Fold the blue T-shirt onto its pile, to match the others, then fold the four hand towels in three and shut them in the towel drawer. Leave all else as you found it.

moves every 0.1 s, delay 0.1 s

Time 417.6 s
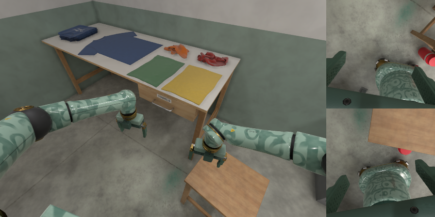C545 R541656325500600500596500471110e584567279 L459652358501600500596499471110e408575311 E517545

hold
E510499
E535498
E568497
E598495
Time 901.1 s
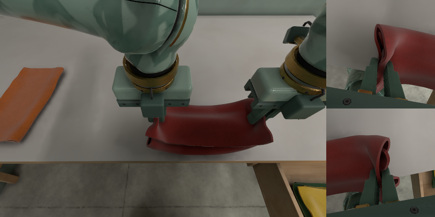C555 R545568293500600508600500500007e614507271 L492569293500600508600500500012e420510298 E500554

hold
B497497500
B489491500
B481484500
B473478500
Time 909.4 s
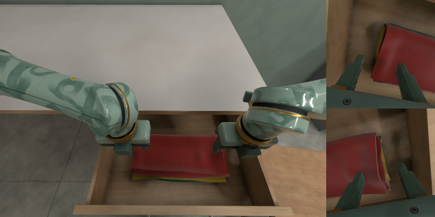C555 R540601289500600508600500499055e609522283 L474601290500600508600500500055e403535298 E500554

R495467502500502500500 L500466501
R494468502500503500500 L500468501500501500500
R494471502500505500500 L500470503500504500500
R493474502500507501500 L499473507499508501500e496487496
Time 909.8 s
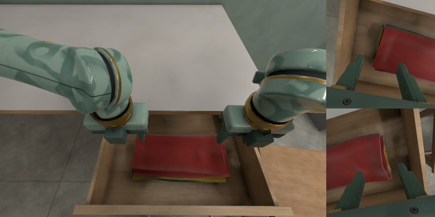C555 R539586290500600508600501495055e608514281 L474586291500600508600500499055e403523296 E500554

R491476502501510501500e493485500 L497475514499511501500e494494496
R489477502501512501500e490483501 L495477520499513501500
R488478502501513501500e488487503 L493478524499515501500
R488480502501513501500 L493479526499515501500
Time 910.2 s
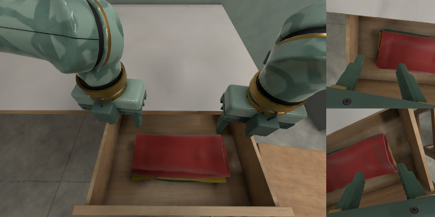C555 R535575291500600509598502481055e606507280 L473575296500600507599501484055e400518294 E500554

R490484502500510501500 L494484522499512501500
R493487501500507501500 L496488515499508501500
R497493499 L498493507500504501500
hold
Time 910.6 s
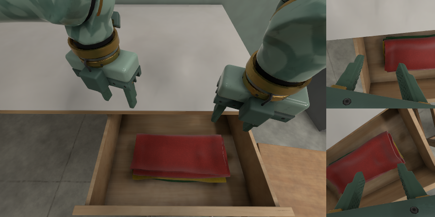C555 R531568292500600510594503466055e602504281 L471568305501600505594501466055e398518293 E500554

R500500500500500500500
hold
hold
B500505500
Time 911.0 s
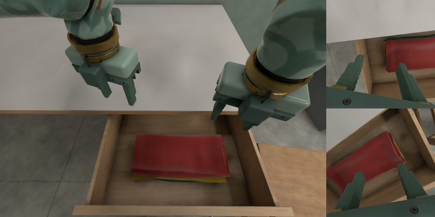C555 R530568292500600510594504465055e602503281 L470568306500600505594502465055e399517293 E500554

B500515500
B500525500
B500535499
B500544499
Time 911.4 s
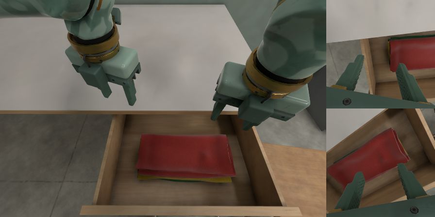C555 R530568292500600510594504466055e602503281 L470568306500600505594502465055e398517293 E500554

B501552499
B501558499
B500563499
B500565499
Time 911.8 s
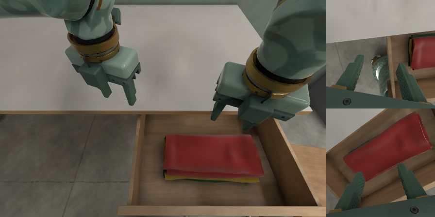C555 R530568292500600510594504466055e602503281 L470568306500600505594502465055e398517293 E500554

L500499499 B501566499
B501565499
B500562499
B500558499
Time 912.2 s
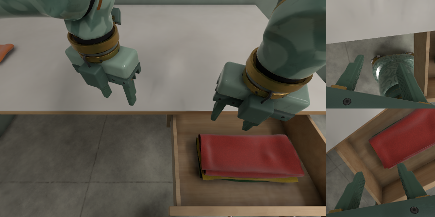C555 R531568292500600510594504466055e602503281 L470568306500600505594502465055e399517293 E500554

B500552499
B500544500
B500535500
B500525499
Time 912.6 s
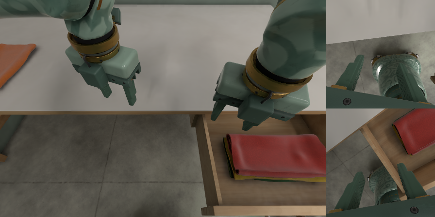C555 R531568292500600510594503466055e602503281 L471568306500600505594501465055e399517293 E500554

B500514500
B501506500
B502506500
B504513500
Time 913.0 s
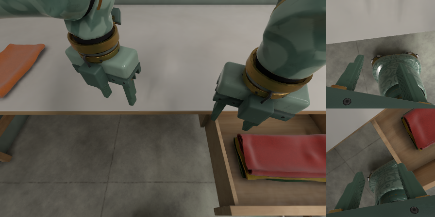C555 R531568292500600510594504466055e602503281 L470568306500600505594502465055e399517293 E500554

B507521500
B509528500
B511536500
B513542500
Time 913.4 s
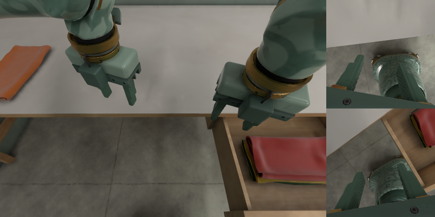C555 R530568292500600510594504466055e602503281 L470568306500600505594502465055e398517293 E500554

B515548500
B517554500
B519559500
B520563500
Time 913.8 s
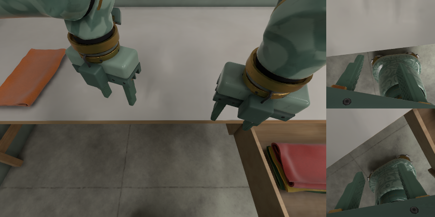C555 R530568292500600510594504466055e602503281 L470567306500600505594502465055e398517293 E500554

B520566500
B520567500
B521568501
B522569501
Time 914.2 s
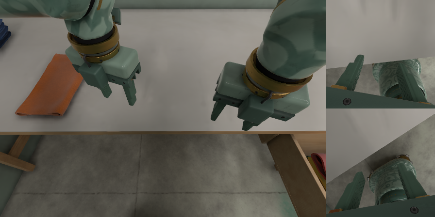C555 R531568292500600510594504466055e602503281 L470568306500600505594502465055e399517293 E500554

B521568500
B520565500
B519563500
B519560500
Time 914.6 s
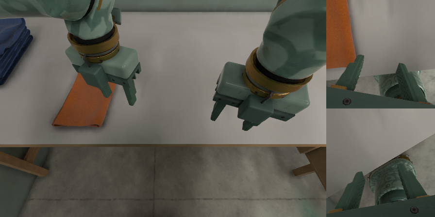C555 R531568292500600510594504466055e602503281 L470568306500600505594502465055e399517293 E500554

B518555500
B516550500
B513544500
B511538500
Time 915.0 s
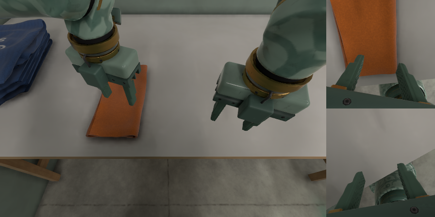C555 R531568292500600510594503466055e602503281 L471568306500600505594501465055e399517293 E500554

B510532501
B508524500
B505516500
B502508500
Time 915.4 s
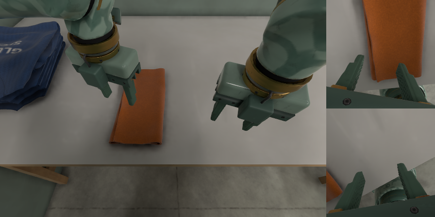C555 R531568292500600510594503466055e602503281 L471568306500600505594501465055e399517293 E500554

hold
hold
hold
hold
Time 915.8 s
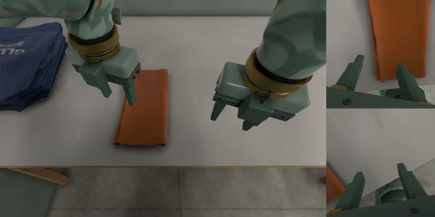C555 R530568292500600510594504466055e602503281 L470568306500600505594502465055e398517293 E500554

hold
hold
R496500498500503501497 L500500505500503500500
R491500496500507501500 L500501511499507499500
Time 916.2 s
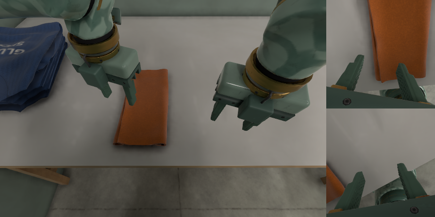C555 R530568292500600510594504465055e602503281 L470568306500600505594502465055e399517293 E500554

R487501494499510501500 L501502518498511499500
R483501493499513502500 L501502524498513499500
R482502493500515503500 L501502527498514499500
R482502492500515503500 L500502527498515499500
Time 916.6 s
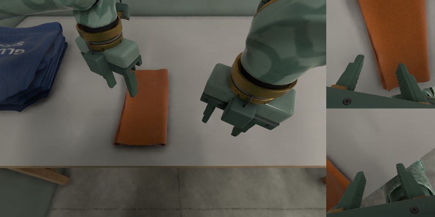C555 R524568290499600509586506450052e597503285 L471568315502600502586499450055e400521294 E500554

R481501492499515503500 L500502527498515499500
R481501492499514503500 L500502527498515499500
R482502493499514503500 L501502526498515498500
R482502493500515503500 L502502523498515498500
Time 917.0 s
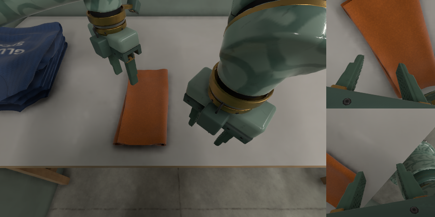C555 R516569286497600509573508432052e590504290 L471569327504600497573495432055e404526297 E500554

R481502493500515502500 L503502521498515499500e515513507
R481502493499514502500 L504503519498515499500
R481503494500514503500 L505504517499514499500
R481504495501515502500 L506504514499514499500
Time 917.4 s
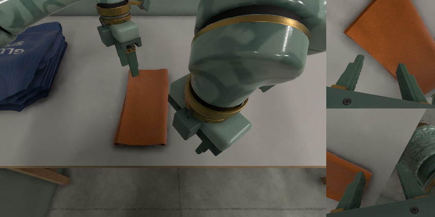C555 R507570283495599509553510416052e579505295 L473571337505599491553490416055e412532300 E500554

R480505498501515501500 L507505512499515499500
R479506502502515501500 L508507511499515499500
R478508505502515501500 L510508510499515500500
R478509506502514501500 L510509509499515500500
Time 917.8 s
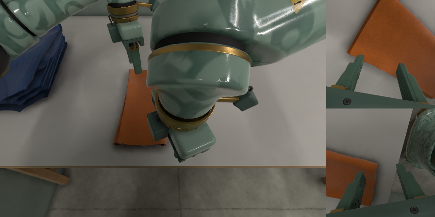C555 R499573284497599512535512407052e570506297 L476573342504599488536487407055e418534302 E500554

R478509508502514501500 L510509509499515500500
R477510509502515501500 L511510509499515500500
R476510510502515501500 L511510509499515500500
R478510509502514501500 L510509509499514499500
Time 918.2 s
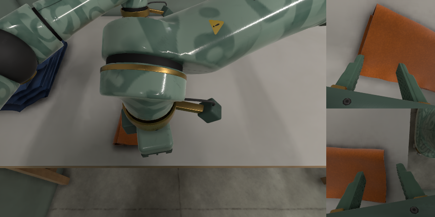C555 R489577288499599515514515402052e559508300 L480578346501599485514485402055e428537304 E500554

R482508507502512501500 L508507507499512499500
R487505504502508501500 L506505505500508500500
R493502502501504500500 L503502502500504500500
R498500500 L501500500
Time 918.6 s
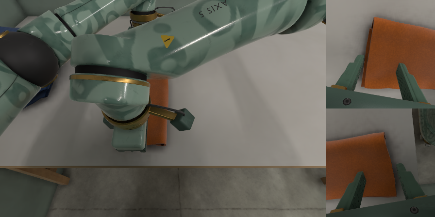C555 R482580290501599517499517401052e550511300 L483581349500599483498483401055e436539304 E500554

hold
hold
hold
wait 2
L499499499
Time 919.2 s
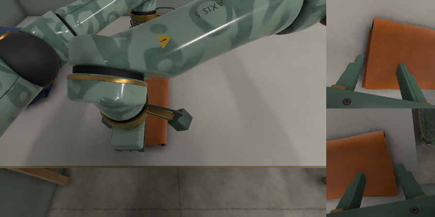C555 R482580291501599517498517401052e549511300 L483581349500599483498483402055e437540304 E500554

hold
hold
hold
R500502500 L500502499
